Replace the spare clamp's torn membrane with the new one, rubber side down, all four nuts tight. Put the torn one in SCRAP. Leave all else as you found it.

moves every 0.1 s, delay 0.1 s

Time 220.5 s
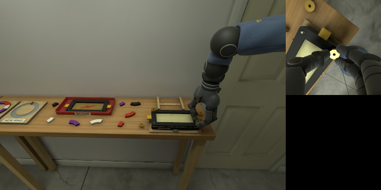C535 R564617364500600500532500405011t500481677i515515677m485514678e653499311 E502535

R501499499500549500500
R500499498499549499500
R500499498499549499500e504507501
R500499498500549499500
R500499498500549500500e503505499
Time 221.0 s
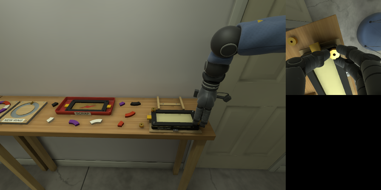C535 R564617364500600501445501417011t500481677i515515677m485514678e654501311 E502535

R500499498500549500500
R500499498499549500500
R500499498499549500500e503507501
R499499498500549499500
R499499497500549499500e502505501
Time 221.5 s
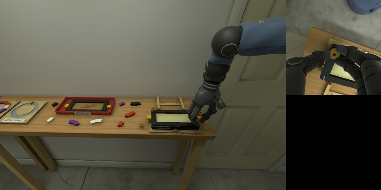C535 R564617364500600500400500493011t500482677i515515678m485514678e655503312 E502535

R499499498500549500500
R498499498500549500500e503506500
R498499498500549500500
R498499499500549500500e502506500
R498499499500548500500
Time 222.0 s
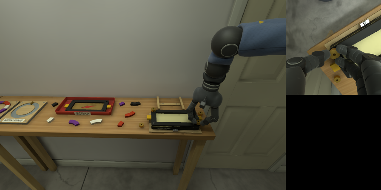C535 R564617363500600500440500580011t500482677i515515678m485514678e656505312 E502535

R498499499500548500500e501505501
R498499500500544500500
R499499500500527500500
R499499500500510500500
hold
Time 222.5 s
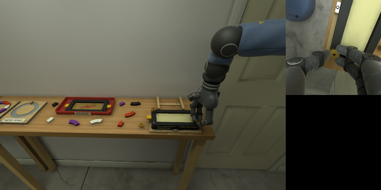C535 R564617363500600500487500599011t500482677i515515678m485514678e656507313 E502535

hold
Rt500510496i500491497m500494498e500496497
Rt500503499i500497499m500498499e499492496
R499498500t500499500i500501500m500501500e499491496
R499498500500496500500t500498500i500502500m500503500e499492497
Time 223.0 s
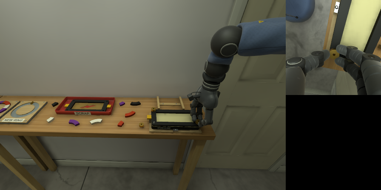C535 R564617364500600500487500599013t500480677i515516678m485515678e655503312 E502535

R499498499500479500500t500497500i500504500m500504500e499494497
R499498499500461500500t500496500i500505500m500506500
R499499499500453500500t500494499i500507500m500508500e501497498
R499499499500451501500t500496499
R499498499500451500500t500498499e501497498
